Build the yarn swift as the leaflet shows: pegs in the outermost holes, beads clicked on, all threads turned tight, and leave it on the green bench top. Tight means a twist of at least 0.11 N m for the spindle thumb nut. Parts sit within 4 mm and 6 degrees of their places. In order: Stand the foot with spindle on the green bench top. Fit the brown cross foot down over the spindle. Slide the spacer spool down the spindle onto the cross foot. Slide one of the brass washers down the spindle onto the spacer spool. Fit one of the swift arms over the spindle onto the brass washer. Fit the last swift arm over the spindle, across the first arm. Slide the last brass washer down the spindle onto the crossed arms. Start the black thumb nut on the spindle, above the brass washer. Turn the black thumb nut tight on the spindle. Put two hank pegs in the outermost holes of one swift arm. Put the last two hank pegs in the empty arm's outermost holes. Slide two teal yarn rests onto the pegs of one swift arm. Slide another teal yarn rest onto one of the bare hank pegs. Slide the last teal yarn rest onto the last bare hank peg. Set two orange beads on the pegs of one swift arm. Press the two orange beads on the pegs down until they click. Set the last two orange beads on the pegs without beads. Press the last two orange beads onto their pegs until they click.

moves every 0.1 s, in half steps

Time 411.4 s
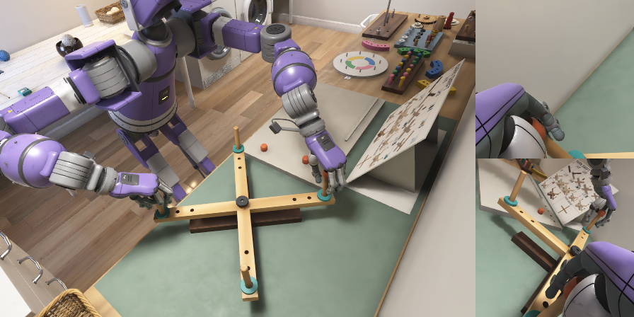C544 R433655368512599504597487522029t515525624i524569625m507568625r490540566e338606390 L543656375507599490446512584028t515475624i524432625m506432625r490460566e521603475

R500532500501500496500t500503501i500497501 L500534500497500497500t500497500i500504500m500504500
R500516500t500503500i500496500 L500518500t500497500
R500508500t500504499m500497499r500500499 L500508500t500500501i499500500m499500500
R498506500t500502500m500499500r500499500 L500508500t500497500i500501500m500502500r500500498
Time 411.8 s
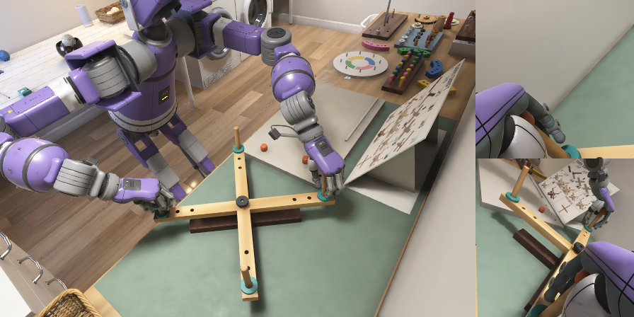C544 R433659369513599504597486522021t515529624i524565625m506565625r490540566e338606390 L543659375508599489446514583024t515473624i523434625m506434625r490460566e521606476

Ri500499500 L500508500t500501500i500499500m500500501r500501500
Rr500500501 Lt500496499i500502500m500502500r500500499
R500504500t500502500i500498500m500497500 Lt500498500m500502500r500500501
Rt500506500i500496500m500494500 Lt500496500i500504500m500506500
Ri500495500 Li500504500
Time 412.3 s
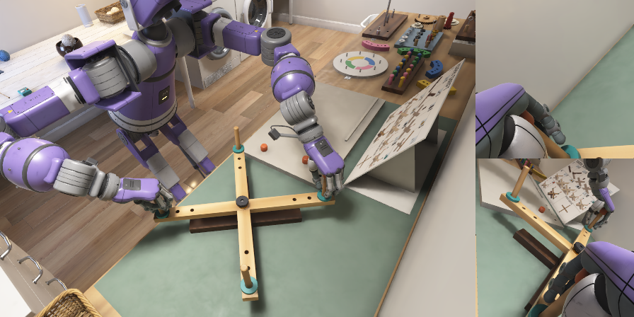C544 R433659369513599504597486522017t515531625i524563625m507562626r490540567e338606390 L543659375508599489447514583018t515470624i523436625m506437625r490460565e521606476

Rt500506500i500496500m500494500 Lt500496500i500504500m500505500
Rt500506499i500495500m500499499 Li500504500m500500499
Rt500506500i500495500 Lt500497500i500504500
Rt500500499i500495500 Lt499496500i500505500
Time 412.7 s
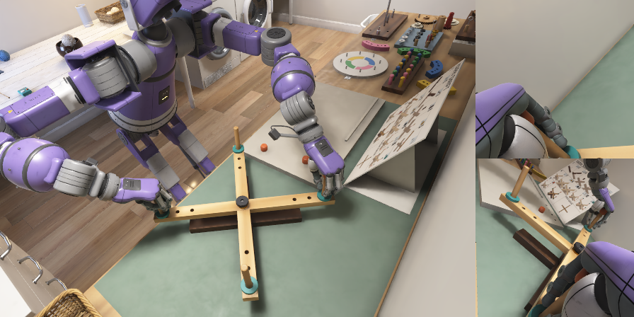C544 R433659369514599504597486522009t515536625i524558626m507561626r490540567e338606390 L543659375508599489447514583011t516466624i524441625m506439625r490460566e521606476

Rt500503499i499499500m500497499r500500499 Li500505500
Rt500505498i499499499m500495499r500500497 Lt499500500i500501500
Lt501497499i499501499m500502499r500500499
Rr500500497 Lr500500497
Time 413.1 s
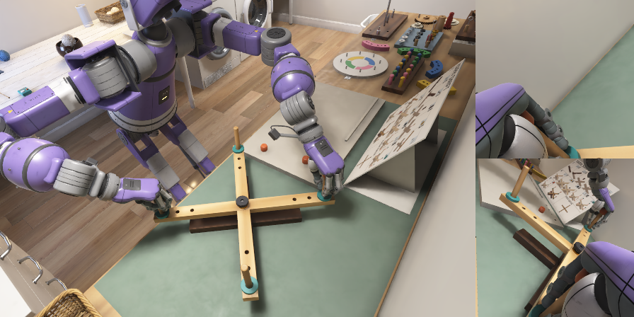C544 R433659369513599504597486522008t515536625i524557625m507560626r490540564e338606390 L543659375508599489446514583010t515465624i524443626m506439625r490460566e521606476

Rr500500497 Lt501495499i499503499m500503500
Li500503499r500500497
Rr500501498 Lr500499498
Lm500503499r500499498
hold
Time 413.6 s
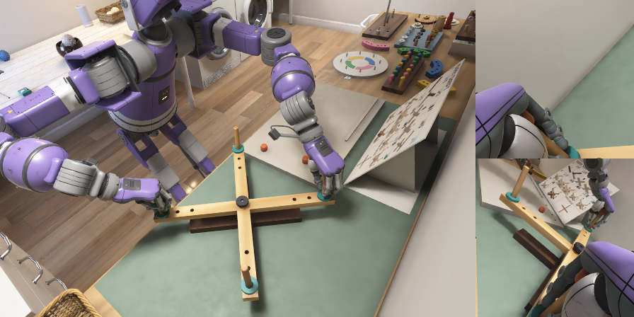C544 R433659369514599504597486522008t515536625i524557625m507560626r490541561e338606390 L543659375508599489446514583008t515465624i524443625m506440626r490459561e521606476

R500504500498500501500 L501508502502500500500
R500506500495500503500 L501510502504500501500
R500510500 L501516502
R500516500 L502524500e497504495
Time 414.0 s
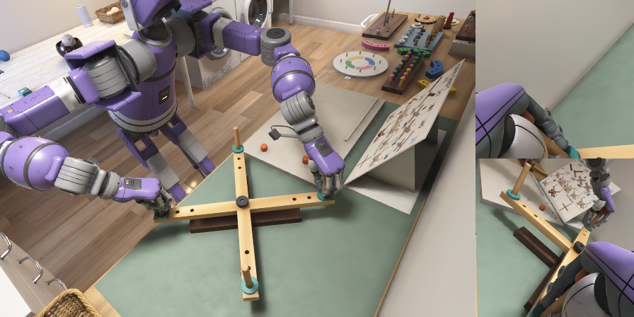C544 R433659369513599501597487522008t515536625i524557625m507560626r490541561e338606390 L543659375508599490447513584008t516465624i524443625m506440625r490459561e521606475

R498520500500500502500 L502532500
R499522498 L502538500
R499522498
hold
R499518498 L501528502
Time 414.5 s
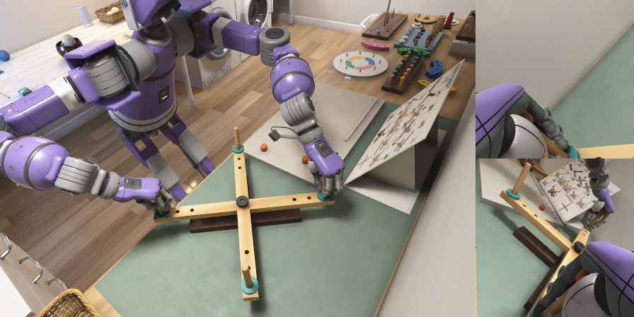C544 R433659369513599501597487522008t515536624i524558625m507560626r490541561e338606390 L543660375508599489447514583008t516465624i524444625m506440625r490459561e521606475

R499514498 L501518502
R500510498 L502510500
R500504500 L502506500
L502504500
